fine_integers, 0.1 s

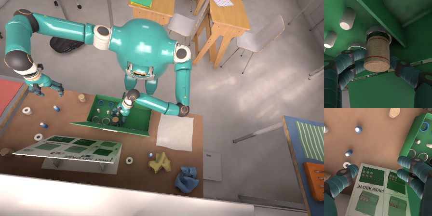R 446 -399 300, -2 0 -100, -33 94 0, 62, tips 0 -40 146, 12 39 146, -12 39 146. L 454 -96 95, 38 -40 -83, 71 70 -1, 33, tips 0 25 145, 12 -26 147, -12 -25 146. Base. Camera 785 64 1028, -45 12 -89, -10 98 18
44622,-39855,30032,5219,-30821,-12,6171,0,-4023,14561,1152,3857,14648,-1151,3857,14648,45439,-9649,9506,10012,23875,-3097,3291,0,2475,14532,1151,-2551,14651,-1152,-2500,14644,0,0,0

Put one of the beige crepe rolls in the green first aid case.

44637,-39848,30017,5221,-30821,-12,6170,0,-3984,14561,1152,3894,14651,-1152,3894,14651,45439,-9650,9007,10015,23862,-3105,1824,0,1313,14185,1152,-1589,14391,-1152,-1644,14452,-2,12,0
